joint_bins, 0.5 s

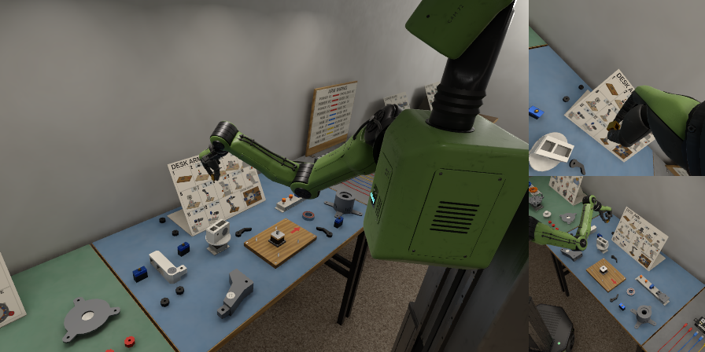R joints 28 34 91 -95 23, 548 -472 294, -18 -23 -96, 78 -62 1, 4, tips 17 32 124, 16 60 126, 6 44 66, -10 42 59. Torso joints 861. Base. Camera 302 510 826, 6 -88 -46, -99 -10 6

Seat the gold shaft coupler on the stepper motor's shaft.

130 126 124 130 126 0 127 128 128 128 127 128 128 128 128 128 128 128 128 44 129 124
